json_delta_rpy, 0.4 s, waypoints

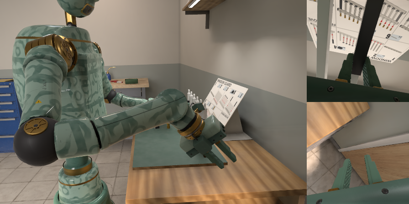R 524 -388 168, 68 1 -73, 70 -32 64, 28. L 565 285 152, 100 1 0, -1 100 1, 20. Base. Camera 319 -891 455, 4 97 -23, 100 -5 -3

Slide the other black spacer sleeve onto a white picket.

{"right": {"position": {"x": 0.4, "y": 0.0, "z": 0.5}, "rotation": {"roll": 0.3, "pitch": 0.2, "yaw": 0.0}}, "left": {"position": {"x": 0.0, "y": 0.0, "z": -8.0}, "rotation": {"roll": -0.5, "pitch": 0.3, "yaw": 0.2}, "grip": 0.00}, "base": {"forward": 0.0, "left": -0.1, "turn_left": 0.0}}
